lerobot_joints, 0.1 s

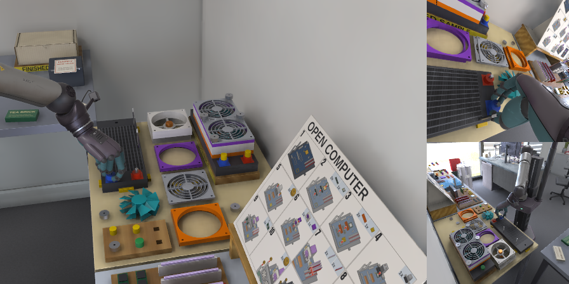R joints -19 11 8 115 -48 54 104, 461 83 49, 1 0 -100, 68 -73 0, 17, tips 14 29 124, 24 61 126, 6 62 125, -10 43 55, -22 42 50. Torso joints 501. Base. Camera 245 -1001 848, 36 76 -54, 91 -41 2
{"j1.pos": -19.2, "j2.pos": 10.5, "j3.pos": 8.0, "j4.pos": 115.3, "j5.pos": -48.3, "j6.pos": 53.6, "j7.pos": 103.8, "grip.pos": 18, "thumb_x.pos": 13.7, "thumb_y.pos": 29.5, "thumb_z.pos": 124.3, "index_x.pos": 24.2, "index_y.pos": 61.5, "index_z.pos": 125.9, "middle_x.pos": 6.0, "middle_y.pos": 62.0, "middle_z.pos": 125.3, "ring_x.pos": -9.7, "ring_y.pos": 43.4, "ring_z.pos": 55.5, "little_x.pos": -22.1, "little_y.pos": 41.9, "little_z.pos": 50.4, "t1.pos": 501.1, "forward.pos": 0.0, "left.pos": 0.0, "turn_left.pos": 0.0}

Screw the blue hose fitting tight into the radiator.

{"j1.pos": -19.1, "j2.pos": 10.3, "j3.pos": 8.1, "j4.pos": 115.6, "j5.pos": -48.4, "j6.pos": 53.1, "j7.pos": 102.9, "grip.pos": 2, "thumb_x.pos": 14.7, "thumb_y.pos": 33.5, "thumb_z.pos": 123.3, "index_x.pos": 23.2, "index_y.pos": 58.5, "index_z.pos": 124.9, "middle_x.pos": 6.0, "middle_y.pos": 60.0, "middle_z.pos": 124.3, "ring_x.pos": -9.8, "ring_y.pos": 43.6, "ring_z.pos": 55.3, "little_x.pos": -21.4, "little_y.pos": 41.0, "little_z.pos": 51.2, "t1.pos": 501.2, "forward.pos": -0.1, "left.pos": -0.1, "turn_left.pos": 0.0}
